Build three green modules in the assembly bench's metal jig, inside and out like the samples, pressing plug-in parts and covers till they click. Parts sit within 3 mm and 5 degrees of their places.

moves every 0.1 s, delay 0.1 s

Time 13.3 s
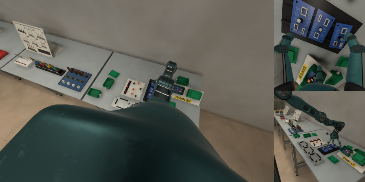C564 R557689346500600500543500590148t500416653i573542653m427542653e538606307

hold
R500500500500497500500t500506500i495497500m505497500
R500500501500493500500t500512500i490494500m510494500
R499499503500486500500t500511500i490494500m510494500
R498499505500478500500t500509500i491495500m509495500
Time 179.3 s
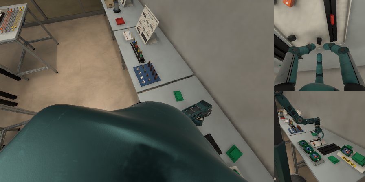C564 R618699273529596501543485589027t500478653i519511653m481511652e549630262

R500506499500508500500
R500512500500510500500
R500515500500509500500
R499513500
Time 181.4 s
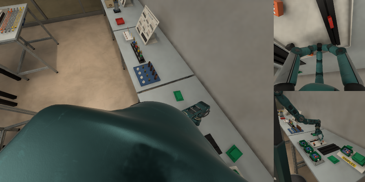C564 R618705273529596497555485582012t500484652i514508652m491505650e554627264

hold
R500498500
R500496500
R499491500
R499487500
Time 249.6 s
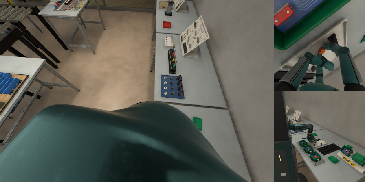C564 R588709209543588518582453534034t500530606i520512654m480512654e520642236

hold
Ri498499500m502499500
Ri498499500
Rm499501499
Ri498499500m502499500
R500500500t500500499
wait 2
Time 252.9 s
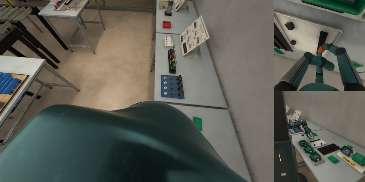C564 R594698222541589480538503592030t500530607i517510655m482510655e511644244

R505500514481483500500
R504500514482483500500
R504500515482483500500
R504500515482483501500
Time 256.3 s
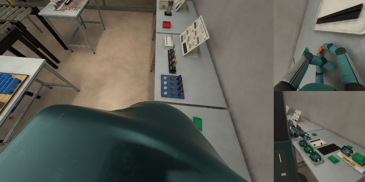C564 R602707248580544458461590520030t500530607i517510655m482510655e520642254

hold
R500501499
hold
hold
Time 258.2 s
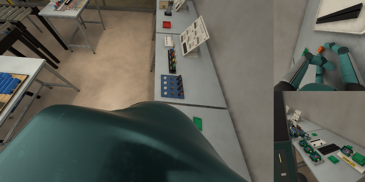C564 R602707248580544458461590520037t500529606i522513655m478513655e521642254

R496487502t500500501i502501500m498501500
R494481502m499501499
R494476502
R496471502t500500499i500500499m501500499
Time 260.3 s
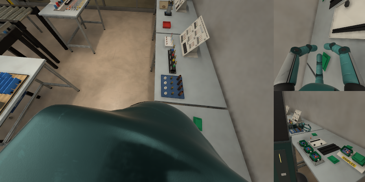C564 R605676249574541447473590533027t500482651i521512653m479512653e510644246

R524498502516524486500t500497501
R523497501518523485500
R522496501520522485500
R521497501521521486500
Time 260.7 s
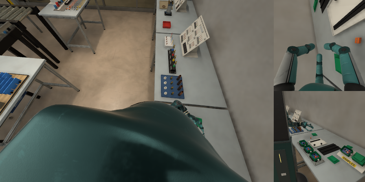C564 R614675249561541433507582557032t500476653i521512653m479512653e532638262

R521498501523520487500
R521499501524519489500
R521500501525518490500
R521500500526519492500
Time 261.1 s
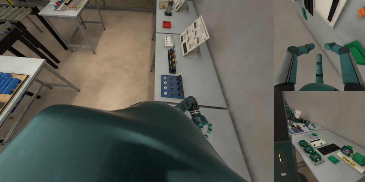C564 R622675250550552431540557572032t500475653i521512653m479512653e549628270

R520501500526519494500
R520502500527519495500
R519503499527519495500
R518503499527519496500
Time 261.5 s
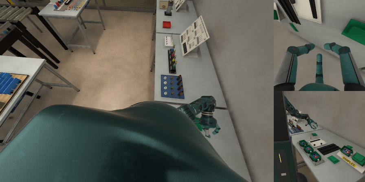C564 R631676250539571442565523572032t500475653i521512653m479512653e563617270

R515503499526519496500
R513504499526519496500
R511505499525520496500
R510504498525520496500
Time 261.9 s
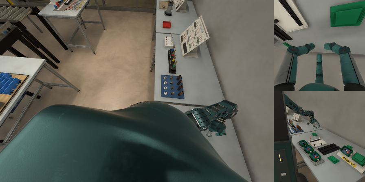C564 R637678250531587462584494554032t500475653i521512653m479512653e573609263

R508504498524521495500
R506505498523522495500
R503506499522522495500
R501506498522523495500
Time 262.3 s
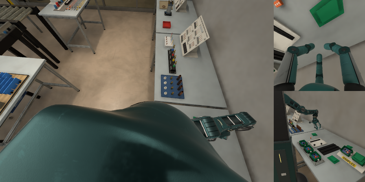C564 R640680250529594484594474521032t500475653i521512653m479512653e576607253

R498506498521524496500
R497506498520525497500
R496506499518526498500
R494507499518527498500
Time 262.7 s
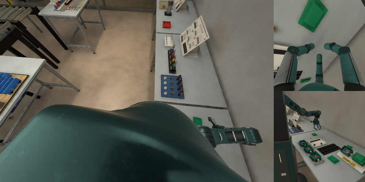C564 R640682250533595502592469478032t500475653i521512653m479512653e572613244

R491507499517527500500
R489508498516528502500
R488508499514528503500
R487509499512529505500
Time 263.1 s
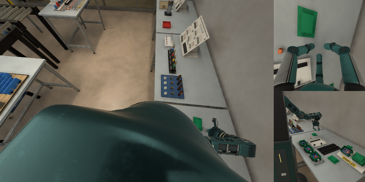C564 R637685250535593511575479438032t500475653i521512653m479512653e565621238

R486508499511529507500
R485508499510529509500
R484509499509529511500
R483510499507529512500
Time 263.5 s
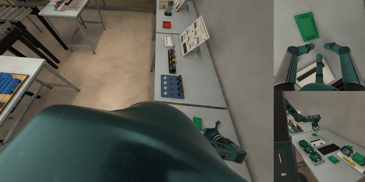C564 R631689249531594512543497410032t500475653i521512653m479512653e556628236

R483510499505529513500
R482509499504529514500
R481509499503529515500
R480509499502529515500
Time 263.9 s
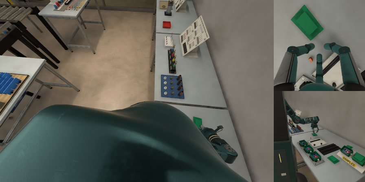C564 R624693249517598509502509400032t500475653i521512653m479512653e550632236

R480509499501529515500
R479509499499530514500
R478508499498530513500
R477507499498530512500
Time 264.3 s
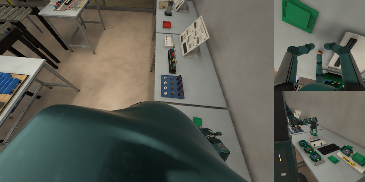C564 R615697248499600508458506409032t500475653i521512653m479512653e543636238

R477506499497529510500
R478506499497527509500
R484504499498520506500
R490502499498513503500
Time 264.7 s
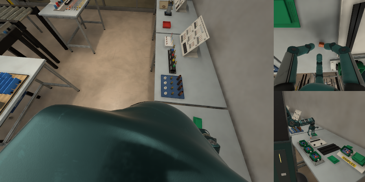C564 R605699248487599507425495434032t500475653i521512653m479512653e534639240

R495501500
hold
R500501500500500501500
hold
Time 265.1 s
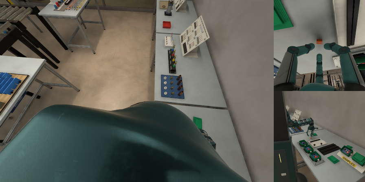C564 R603700247485599507418492443032t500475653i521512653m479512653e531640241

R500500500
hold
hold
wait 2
R500504500
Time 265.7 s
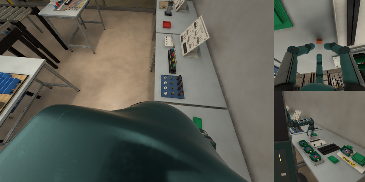C564 R603700247484598507418491444032t500475653i521512653m479512653e532640241

R500508500500501500500
R500512500
R500515500500501500500
R500512500
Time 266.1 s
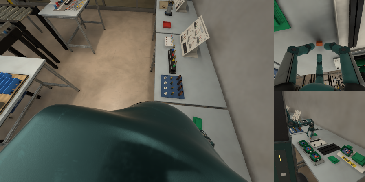C564 R602704247484598507417491444032t500475653i521512653m479512653e532640241

R500506500
R500502500
hold
hold
hold
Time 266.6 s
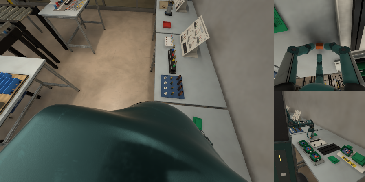C564 R603706247484598508417491445032t500475653i521512653m479512653e532640241

Rt500506500i495497500m505497500
hold
Rt500506500m505497500
Rt500503499i497498499m503498499
Rt500505498i493496497m506497497
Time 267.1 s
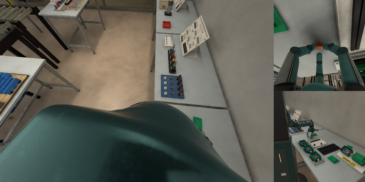C564 R603706247484598508417491445023t500480653i517510653m483510653e532640241

Rt500505497i492496496m506496496
Rt500506497i491495496m506496497
hold
Rt500506498i493496497
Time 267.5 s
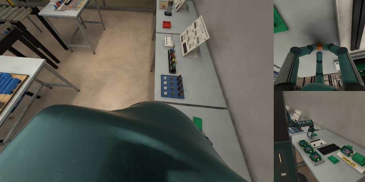C564 R603706247484598507417491445017t500481652i516509652m489506650e532640241

hold
hold
hold
R500499500
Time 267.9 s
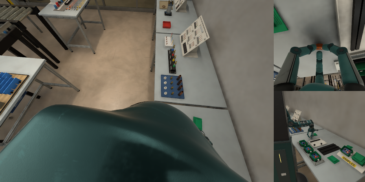C564 R603706247484598508417491445015t500482653i516509652m491505649e532640241

R500498500
R500494500
R500489500
R500487500
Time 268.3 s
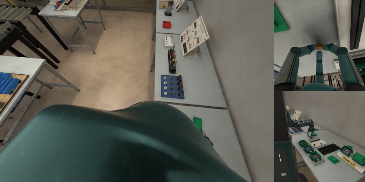C564 R603705247484598508417491445015t500482653i516509652m491505649e532640241

R500488500
R500492500
hold
hold
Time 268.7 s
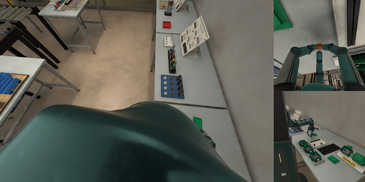C564 R603700247484598508417491445015t500482653i516509652m491505649e531640241

R500500500
hold
R499499500500499500500
R498498499500496500500
R495497496500488500500
R491496493501479500500
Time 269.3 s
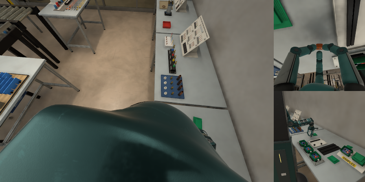C564 R602700247484598507420491441015t500482653i516509652m491505649e531640241

R488494491500473499500
R486493491500469498500
R485493491498468496500
R485492491496469493500
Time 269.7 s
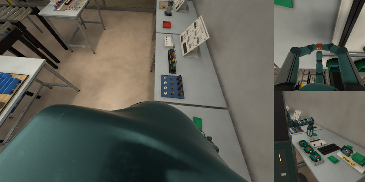C564 R597697243485599500449493414015t500482653i516509652m491505649e531640239

R484491492494471490500
R485490492492472487500
R485491492489473485500
R486491492487474485500
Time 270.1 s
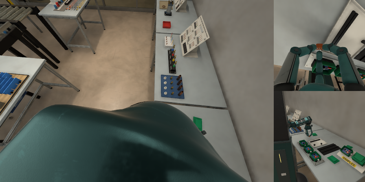C564 R591694239504599487487488402015t500482653i516509652m491505649e523642240

R486491492486474487500
R486492492484473490500
R485493491483473493500
R485493491483474495500
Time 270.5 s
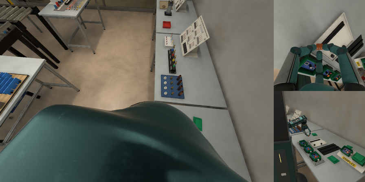C564 R586690235530592474521467408015t500482653i516509652m491505649e510644243

R485494491483474498500
R485497490482473501500
R485499490482472503500
R485499490482472504500
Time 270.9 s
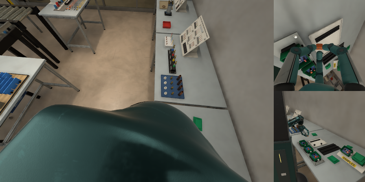C564 R580688231544583466551446433015t500482653i516509652m491505649e500644244

R485500490482473505500
R484500489482473506500
R484500489483472506500
R484501489483472506500
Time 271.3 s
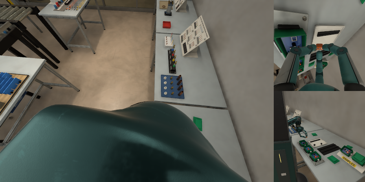C564 R573687227552578465575439474015t500482653i516509652m491505649e493643244

R484501489483473507500
R485501490484473508500
R486501490485473509500
R486502490486473511500
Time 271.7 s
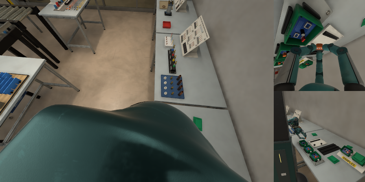C564 R567688222557576469582446520015t500482653i516509652m491505649e484641243

R486502490488473513500
R487502490489473514500
R488503490491475516500
R489504491494476519500
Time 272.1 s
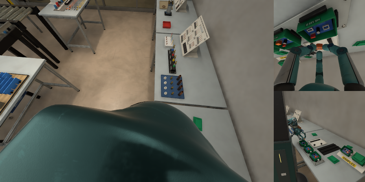C564 R561689218553582478574468559015t500482653i516509652m491505649e478639245

R492505492498479521500
R494507494501483523500
R497511496502488520500
R499516497502493514500
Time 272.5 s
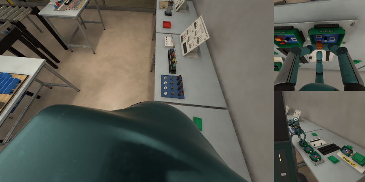C564 R558691215531594489561490579015t500482653i516509652m491505649e484641247

R499517499501497508500
R499513500
R499508500
hold
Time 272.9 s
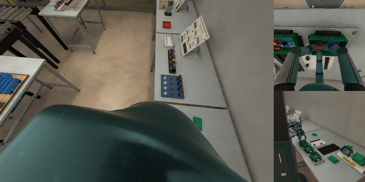C564 R557698215522597491558495581015t500482653i516509652m491505649e490642247

hold
hold
hold
hold
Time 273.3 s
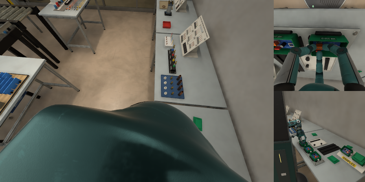C564 R557698215522597491558494581015t500482653i516509652m491505649e490642247

hold
R501501500
R502503500
R503504500
R502504499
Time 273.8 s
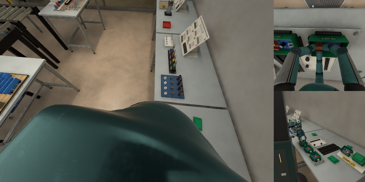C564 R557699215522597491558494581015t500482653i516509652m491505649e490642247

R501503499
R500502500
hold
hold
R499500500
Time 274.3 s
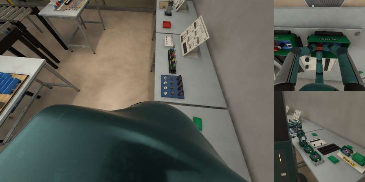C564 R558700215522597491558494581015t500482653i516509652m491505649e491642247

hold
hold
R500500500
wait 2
Rt500504498i495497498
Rt500501499i499499499
Rt500499500i501500500m499500500
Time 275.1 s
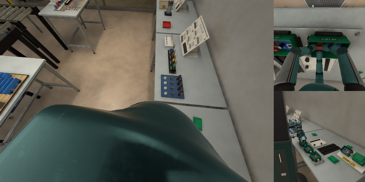C564 R558700215522597491558494581015t500481653i516509652m491505649e490642247

R500499501t500499500i501501500m498501500
Rt500498500i502501500
R500500500t500497500i502501500m497502500
Rt500496500i503502500m497502500
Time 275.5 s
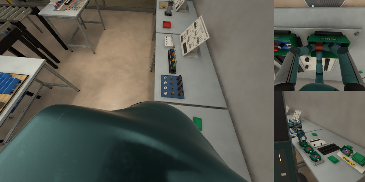C564 R558700215522597491558494581019t500479653i518510653m490506649e490642247

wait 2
Rt500496501
hold
R500499500t500496501
R500498500
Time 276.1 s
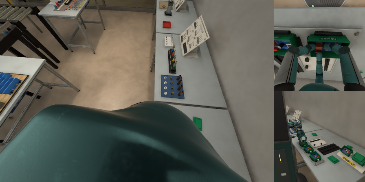C564 R558700215522597491558494581024t500478652i521512653m487507649e490642246

R500496499t500496501
R500494499i499500500
R500493499
R500494500t500497501
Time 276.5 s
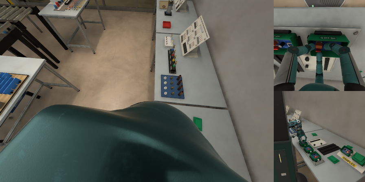C564 R558699215522597491558494581025t500476652i521512653m487507649e490642246

R500497500t500501500m499501501
Rt500503500m496502502
R500500500m495503503
Rm495503503
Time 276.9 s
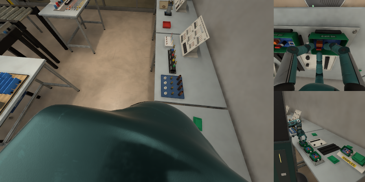C564 R558697215522597491558494581026t500475653i520512653m486508650e491642247

hold
Rm497501501
hold
hold
R500500500501500502500t500504500i497498500m503498500
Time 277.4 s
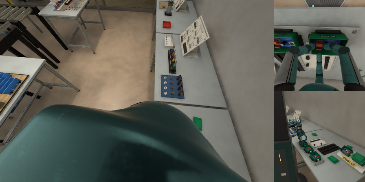C564 R558697215522597491558494581030t500477653i520512653m480511653e491642247

R499500500502500505500t500506500i496497500m505497500
R499500499503500507500t500506500i495497500
R499500499504500509500t500506500i495497500m505497500
R500499499504500510500t500506500i495497500m505497500
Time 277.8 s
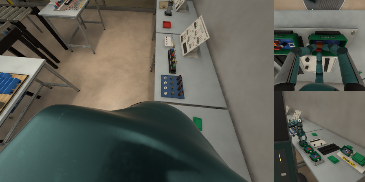C564 R557697215515599494558496581019t500483653i516509653m485509653e494643246

R500499500503500510500t500506500i495497500m505497500
R500500500503500508500t500506500i495497500m505497500
R499500500502500506500t500506500i495497500m505497500
R499500499501500503500t500506500i495497500m505497500
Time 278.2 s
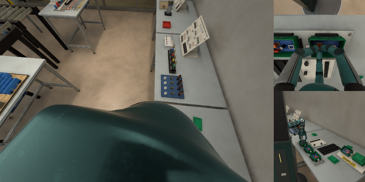C564 R557697215502600499559499581006t500490653i510506653m490506653e501644245

Rt500505499i495497499m505497499
R500500500i497498498m504498498
Rt500506497i494496496m507496496
R500503500
R500507500i494497497
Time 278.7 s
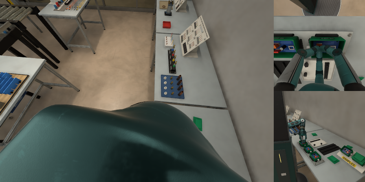C564 R556697215500600500559500581000t500493653i508504653m493504653e503644244

R500509500
R500510500
R500512501t500511495i488493493m513492492
R500514501t500516491i481489487m520488486
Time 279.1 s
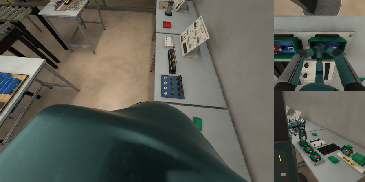C564 R557699214500600499559500581000t500494653i507504652m493504653e503644244

Rt500518490i479488486m522487484
Rt500517490
hold
hold
R501509502t500514492i483490488m519489486
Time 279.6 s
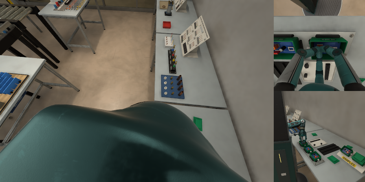C564 R557699214501600499559501581000t500495652i506504652m493504653e504644244

R501504502t500502497i494497495m507496493
R500494501t500488500i508504500m493504498
R500483501t500484501i513507501m488507500
R499477501499500495500
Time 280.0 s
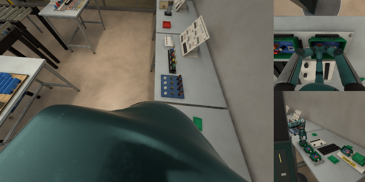C564 R556697215500600499559500581004t500489651i509505651m491505650e502644245

R498479501498500491500
R497487500498500490500t500498500
R499493500498500491500
R501498500499500494500
